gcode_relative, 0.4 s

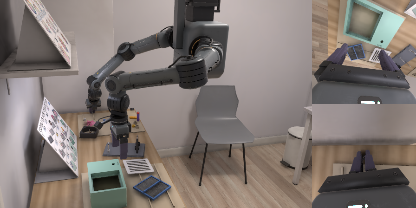R 532 -544 841, 11 -56 -82, -98 -19 0, 13. L 455 369 1038, 0 0 -100, 17 -98 0, 94. Base. Camera 582 1425 1653, -24 -90 -36, -97 24 2

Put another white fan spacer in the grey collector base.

T1 G91 G1 X-3.3 Y16.1 Z26.6 A0.0 B0.1 C4.6 S0.0
